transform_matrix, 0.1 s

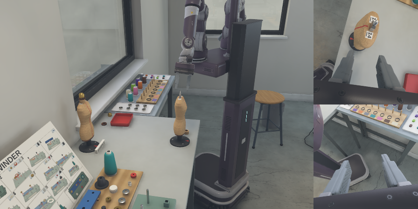R 233 -375 342, 21 73 -65, 96 -28 -2, 60. L -80 486 271, -17 41 -90, 79 60 12, 45. Base. Camera -901 1478 756, 65 -64 -41, -71 -70 -3
right matrix: 0.195 0.959 0.206 0.233 0.620 -0.283 0.732 -0.375 0.760 -0.016 -0.650 0.342; gripper: 0.060
left matrix: -0.585 0.792 -0.175 -0.080 0.690 0.599 0.406 0.486 0.427 0.117 -0.897 0.271; gripper: 0.045
base: 0.000 0.000 0.000

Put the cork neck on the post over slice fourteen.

right matrix: 0.196 0.959 0.205 0.233 0.620 -0.283 0.732 -0.375 0.760 -0.016 -0.650 0.343
left matrix: -0.653 0.746 -0.130 -0.068 0.652 0.641 0.404 0.476 0.384 0.180 -0.906 0.241
